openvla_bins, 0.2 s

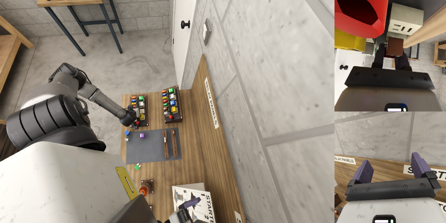R 117 341 419, 83 -52 -20, 38 79 -48, 94. L -232 -16 920, -6 -32 95, -100 9 -3, 28. Base. Head 56 69. Camera 906, 0 -36 -93

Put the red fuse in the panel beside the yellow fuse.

128 128 128 128 128 128 255 129 128 128 128 128 128 117 128 128 128 128 128
